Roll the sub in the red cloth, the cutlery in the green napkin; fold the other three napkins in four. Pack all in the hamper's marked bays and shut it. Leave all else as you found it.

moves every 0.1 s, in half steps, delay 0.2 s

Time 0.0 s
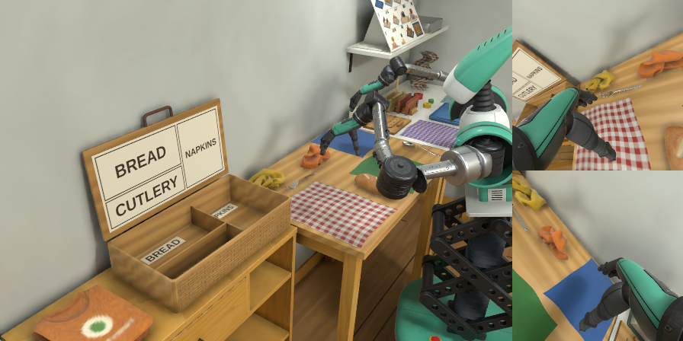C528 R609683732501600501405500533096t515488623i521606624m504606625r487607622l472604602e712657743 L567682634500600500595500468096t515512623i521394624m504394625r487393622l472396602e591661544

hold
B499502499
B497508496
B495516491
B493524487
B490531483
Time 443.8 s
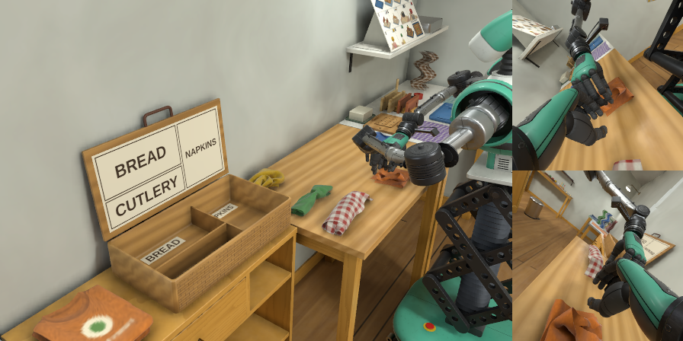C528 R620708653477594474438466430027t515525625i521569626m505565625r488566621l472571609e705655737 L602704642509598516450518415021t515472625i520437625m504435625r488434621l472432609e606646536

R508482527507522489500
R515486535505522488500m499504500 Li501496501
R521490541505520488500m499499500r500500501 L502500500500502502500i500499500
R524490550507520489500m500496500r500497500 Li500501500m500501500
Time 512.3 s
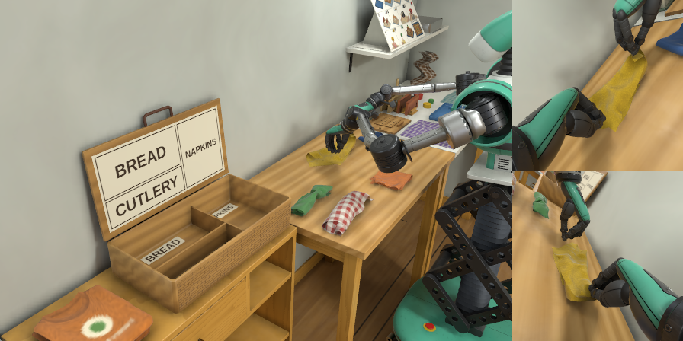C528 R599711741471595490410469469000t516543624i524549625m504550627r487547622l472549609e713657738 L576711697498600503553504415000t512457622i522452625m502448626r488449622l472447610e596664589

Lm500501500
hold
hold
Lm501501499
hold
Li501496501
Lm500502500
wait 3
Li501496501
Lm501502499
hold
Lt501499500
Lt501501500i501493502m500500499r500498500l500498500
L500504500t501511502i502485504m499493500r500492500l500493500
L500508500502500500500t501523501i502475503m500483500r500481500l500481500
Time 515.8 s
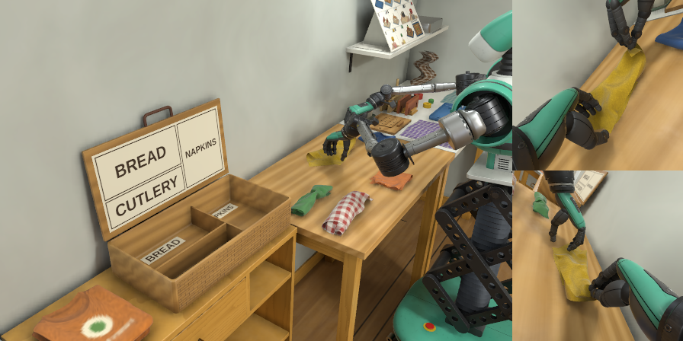C528 R599711741471595490410469469000t516543624i524549625m504550627r487547622l472549609e713657738 L577718698496600507552508415040t515481624i521425626m504426626r487425622l472423609e598667589

L500524498
L500524500
L500524500
L500522500
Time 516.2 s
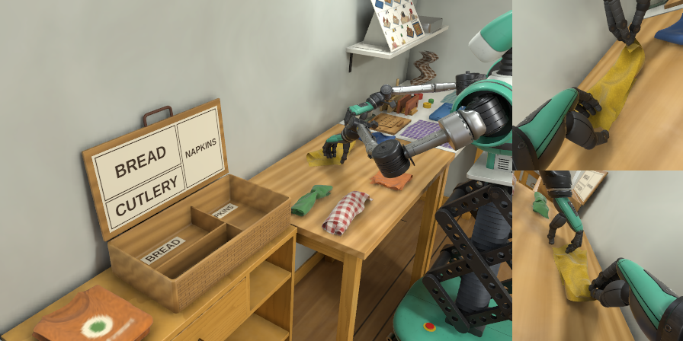C528 R599711741471595490410469469000t516543624i524549625m504550627r487547622l472549609e713657738 L576722698496600507552508415040t515481624i521425626m504426626r487425622l472423609e599669589

L500514500
hold
hold
hold
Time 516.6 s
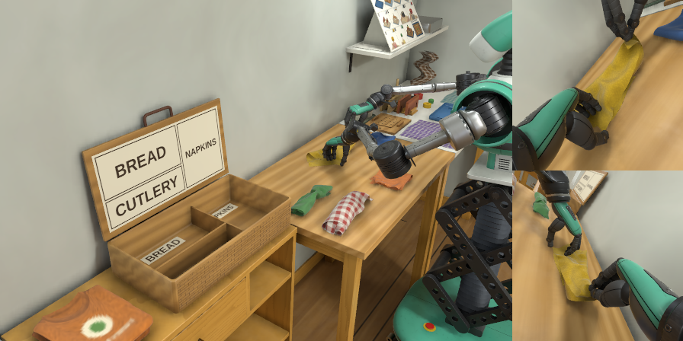C528 R599710741471595490410469469000t516543624i524549625m504550627r487547622l472549609e713657738 L577724698496600507552508415040t514481624i521425626m504426626r487425622l472423609e600669589

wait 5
Lt502499501
hold
hold
hold
hold
L500514498
hold
hold
Lt503499500
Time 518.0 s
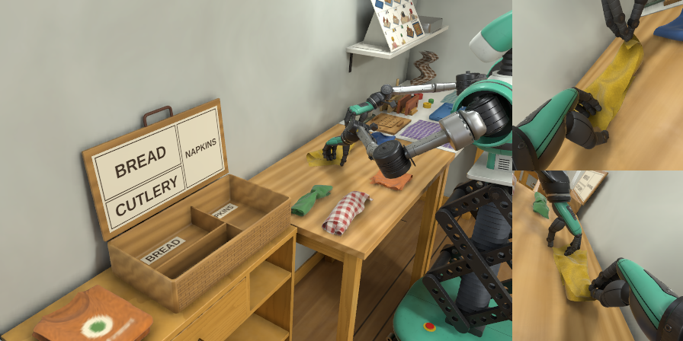C528 R599710741471595490410469469000t516543624i524549625m504550627r487547622l472549609e713657738 L577724698496600506552507415040t515481624i521425626m504426626r487425622l472423609e600669589

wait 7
L496498500504490502500
L494484504506480504500
L489484511506476506500t502500500
L489492513504478504500t499501500
R502498500 L493506509502484502500t498501500
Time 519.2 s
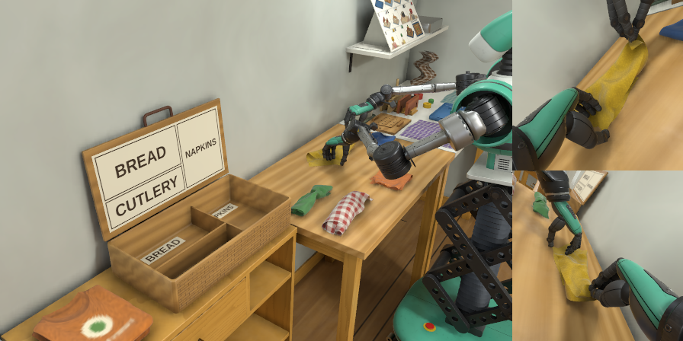C528 R599711741471595490410469469000t516543624i524549625m504550627r487547622l472549609e713657738 L575722699494599509561511422039t517480625i521426626m504426626r487425622l472423609e600671590

L498510504
L500514500
L500514498
L506510494
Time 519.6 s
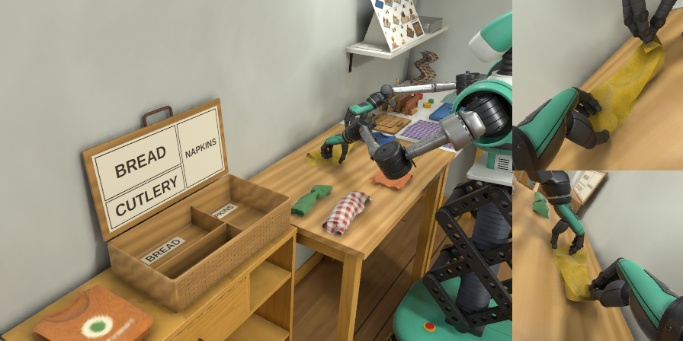C528 R599710741471595490410469469000t516543624i524549625m504550627r487547622l472549609e713657738 L574723700492599509566512426040t515481625i521426626m504426626r487425622l472423609e602672592

L509510489
L513510487e499500486
L513508487
L515508485t500507501
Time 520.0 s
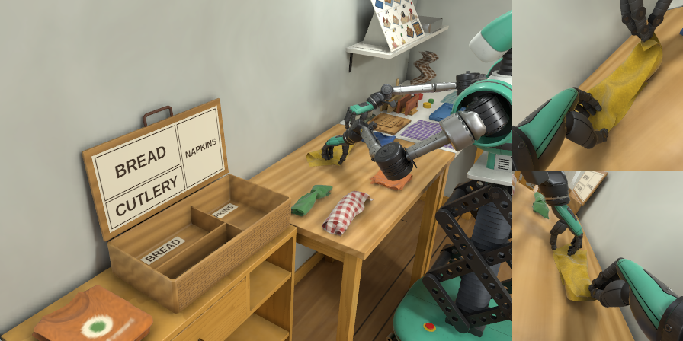C528 R599710741471595490410469469000t516543624i524549625m504550627r487547622l472549609e713657738 L576723699492599509566512426034t515475624i521426626m504426626r487425622l472423609e602672591

L515508485t500508501
L517508485t500510501
L515508485t500510501
L515508485t500510501
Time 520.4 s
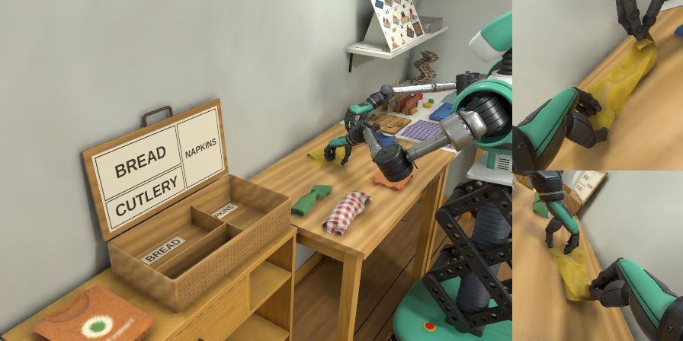C528 R599710741471595490410469469000t516543624i524549625m504550627r487547622l472549609e713657738 L578723697492599510566512426035t515476624i521426626m504426626r487425622l472423609e602672588

L513506485t500510501
L511496489496496498500t500510501
L508486493494494494500
L506474500494492494500
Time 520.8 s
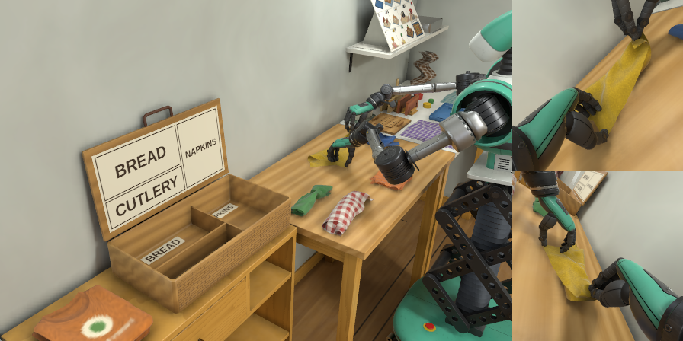C528 R599710741471595490410469469000t516543624i524549625m504550627r487547622l472549609e713657738 L581723694492599509567512426040t515481624i521426626m504426626r487425622l472423609e602673586

L504470500494492494500t500496500
L502480500496494496500t500494500
Lt500494500
hold
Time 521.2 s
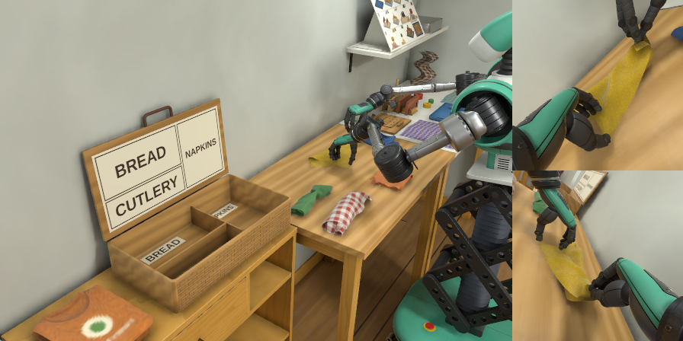C528 R599710741471595490410469469000t516543624i524549625m504550627r487547622l472549609e713657738 L582718694496600504571506430043t515484625i521426626m504426626r487425622l472423609e601671588

hold
hold
hold
L504502496498486500500
L508508493498472498500
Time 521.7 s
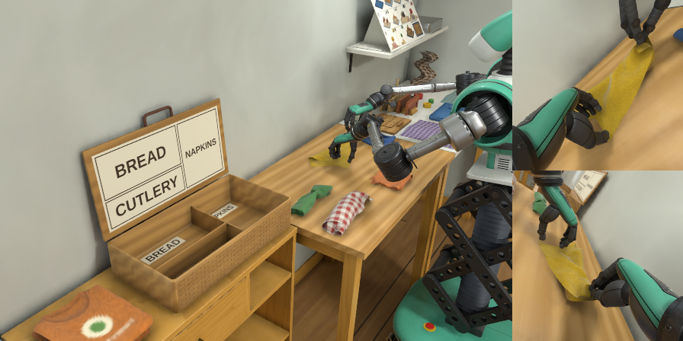C528 R599710741471595490410469469000t516543624i524549625m504550627r487547622l472549609e713657738 L582718694496600504572505430040t515481625i521426626m504426626r487425622l472423609e601671588

L510512495498466498500
L506514496498468498500e510508521
L504514498500480498500
L500518500
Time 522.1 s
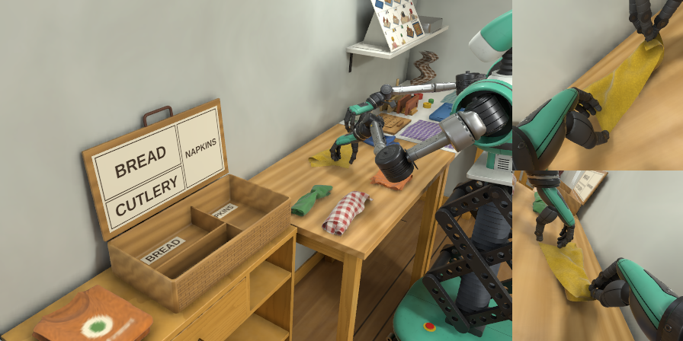C528 R599710741471595490410469469000t516543624i524549625m504550627r487547622l472549609e713657738 L583721693497600502585504447040t515481625i521426626m504426626r487425622l472423609e603674592

L500520500
L500520500
L502514500
hold
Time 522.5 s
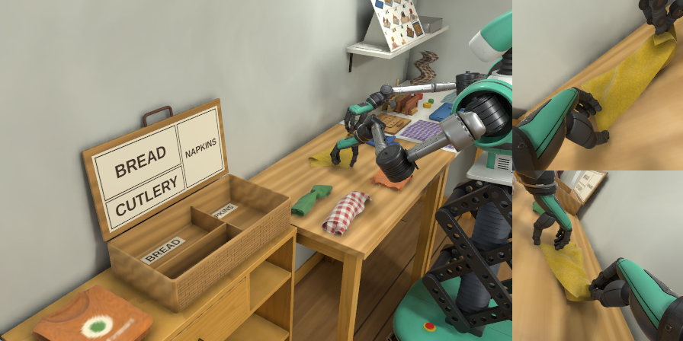C528 R599710741471595490410469469000t516543624i524549625m504550627r487547622l472549609e713656738 L583724693497600502586503450041t515481625i521426626m504426626r487425622l472423609e604675593

Lt501499500
hold
hold
Lt501500500
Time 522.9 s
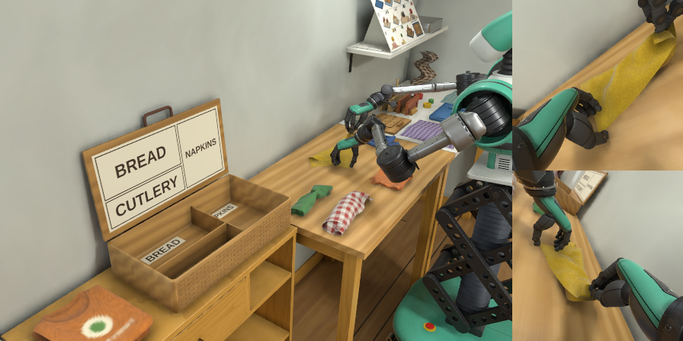C528 R599710741471595490410469469000t516543624i524549625m504550627r487547622l472549609e713657738 L583724693498600502586503450040t514481624i521425626m504426625r487425622l472423609e604675593

hold
hold
Li499500499
Lt502499500
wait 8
Lt503499501
hold
Lm500500499
Lt502498500m500501500r500501500
Lt501494500i501503501m500505500r500505500l500504500
hold
Li500504500m500505500r500505500l500504500
Lt501493500i500506500m500505500r500505500l500505500
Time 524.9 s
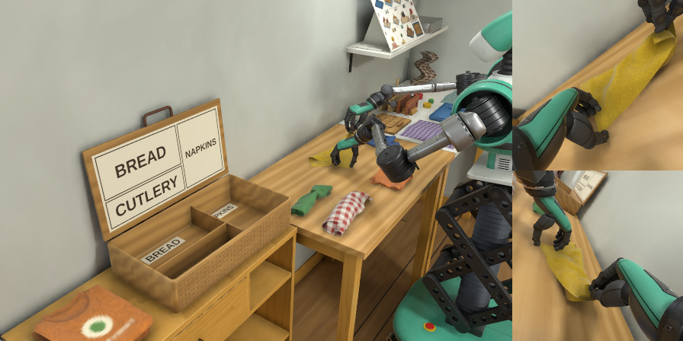C528 R599710741471595490410469469000t516544624i524549625m504550627r487547622l472549609e713657738 L584724693498600502586503450036t514480625i521428626m504430625r487429622l472426609e604675593

Li500506500m500505500r500505500
Lt501492499i500505500m500505500r500505500l500505500
Lt501491499i500506500m500505500r500505500l500505500
Li500506500m500505500r500505500l500506500
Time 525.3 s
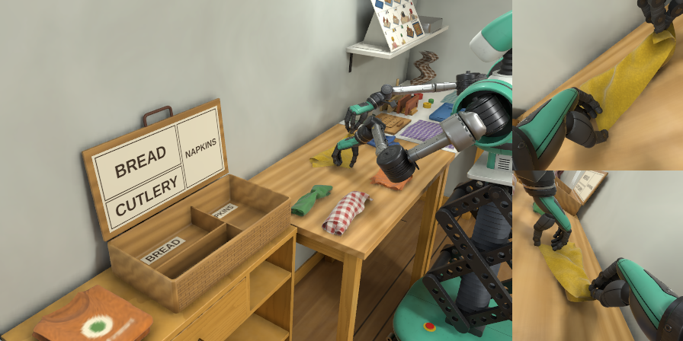C528 R599710741471595490410469469000t516544624i524549625m504550627r487547622l472549609e713657738 L584724693498600502586503450029t514479625i521433626m504435625r487435622l472431610e604675593

Lt501491499i500506500m500505500r500505500l500506500
Lt501491499i500506499m500505500r500505500l500506500
Lt501491499i500507499m500505500r500505500l500506500
Lt501491499i500506500m500505500r500505500l501506500
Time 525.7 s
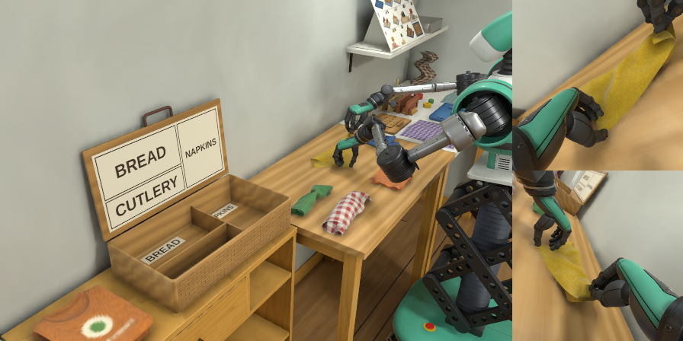C528 R599710741471595490410469469000t516544624i524549625m504550627r487547622l472549609e713657738 L584724693498600502586503450019t514476625i521441626m504442625r487442622l472439610e604675593

Lt501490499i500504500m500505500r500505500l501506500
Lt501490499i500505500m500505500r500505500l500506500
Lt501490499i500505499m500505500r500505500l500506499
Lt501489499i500506499m500505500r500505500
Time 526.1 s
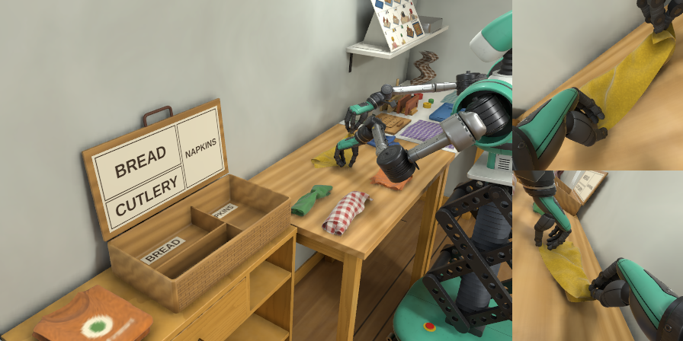C528 R599710741471595490410469469000t516544624i524549625m504550627r487547622l472549609e713657738 L584724693498600502586503450011t514474625i521447625m504448626r487448622l473446610e604675593

Lt501489499
Lt501489499
Lt501489499
Lt501489499
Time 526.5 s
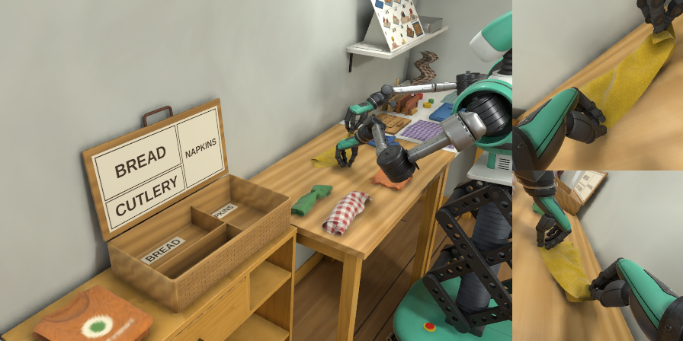C528 R599710741471595490410469469000t516544624i524549625m504550627r487547622l472549609e713657738 L584724693498600502586503450000t514468626i521453624m504453626r487453622l472451609e604675593

Lt501488498
Lt501487498
Li500499501m500502499
Lt502483495i499503499m501504498
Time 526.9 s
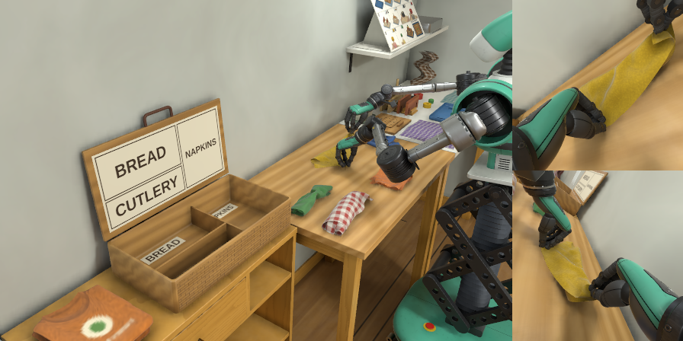C528 R599710741471595490410469469000t516544624i524549625m504550627r487547622l472549609e713657738 L584724693498600502586503450000t514465626i521453624m504452626r487453622l472451609e604675593

Lt503475490i498509496m501506496
Lt503472488i498511495m501508495
hold
Lm501507496
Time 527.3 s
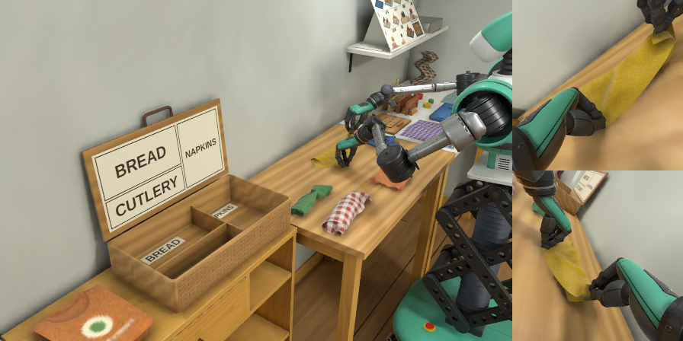C528 R599710741471595490410469469000t516544624i524549625m504550627r487547622l472549609e713657738 L584724693498600502586503450000t515460625i520453625m504452626r487453622l472451609e604675593

L500512496
hold
L500512496498500500500
hold
hold
L502512496
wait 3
